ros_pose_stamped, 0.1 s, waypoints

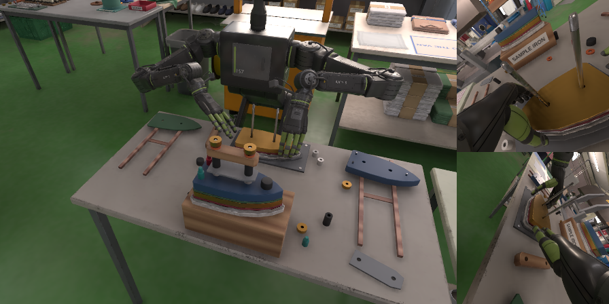R 401 -57 27, 23 -2 -97, 30 95 5, 23, tips 55 104 75, 27 143 97, 6 142 115, -18 145 97, -40 126 81. L 421 221 44, 1 -9 -100, -100 -6 -1, 86, tips 15 4 124, 21 -97 126, 4 -97 125, -13 -97 122, -28 -98 106. Base. Camera 1231 305 667, -72 -26 -64, -34 94 0
right_pose: {position: {x: 0.4009, y: -0.0571, z: 0.0265}, orientation: {x: 0.156, y: 0.981, z: 0.008, w: 0.114}}
right_gripper: {position: 0.0234}
right_thumb: {thumb_x: 0.0552, thumb_y: 0.1040, thumb_z: 0.0746}
right_index: {index_x: 0.0272, index_y: 0.1432, index_z: 0.0967}
right_middle: {middle_x: 0.0060, middle_y: 0.1416, middle_z: 0.1147}
right_ring: {ring_x: -0.0177, ring_y: 0.1447, ring_z: 0.0972}
right_little: {little_x: -0.0404, little_y: 0.1261, little_z: 0.0813}
left_pose: {position: {x: 0.4214, y: 0.2205, z: 0.0439}, orientation: {x: 0.728, y: -0.684, z: 0.035, w: 0.030}}
left_gripper: {position: 0.0860}
left_thumb: {thumb_x: 0.0151, thumb_y: 0.0038, thumb_z: 0.1244}
left_index: {index_x: 0.0212, index_y: -0.0970, index_z: 0.1258}
left_middle: {middle_x: 0.0039, middle_y: -0.0974, middle_z: 0.1248}
left_ring: {ring_x: -0.0128, ring_y: -0.0973, ring_z: 0.1219}
left_little: {little_x: -0.0279, little_y: -0.0981, little_z: 0.1056}
base: {forward: 0.0000, left: 0.0000, turn_left: 0.000}

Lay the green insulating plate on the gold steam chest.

right_pose: {position: {x: 0.4012, y: -0.0573, z: 0.0735}, orientation: {x: 0.157, y: 0.981, z: 0.006, w: 0.115}}
right_gripper: {position: 0.0230}
right_thumb: {thumb_x: 0.0557, thumb_y: 0.1038, thumb_z: 0.0746}
right_index: {index_x: 0.0272, index_y: 0.1437, index_z: 0.0961}
right_middle: {middle_x: 0.0061, middle_y: 0.1431, middle_z: 0.1131}
right_ring: {ring_x: -0.0178, ring_y: 0.1446, ring_z: 0.0974}
right_little: {little_x: -0.0404, little_y: 0.1264, little_z: 0.0812}
left_pose: {position: {x: 0.4215, y: 0.2218, z: 0.1027}, orientation: {x: 0.728, y: -0.684, z: 0.037, w: 0.030}}
left_gripper: {position: 0.0866}
left_thumb: {thumb_x: 0.0151, thumb_y: 0.0043, thumb_z: 0.1244}
left_index: {index_x: 0.0213, index_y: -0.0970, index_z: 0.1257}
left_middle: {middle_x: 0.0040, middle_y: -0.0969, middle_z: 0.1246}
left_ring: {ring_x: -0.0127, ring_y: -0.0975, ring_z: 0.1218}
left_little: {little_x: -0.0277, little_y: -0.0974, little_z: 0.1063}
base: {forward: -0.0001, left: 0.0009, turn_left: 0.000}
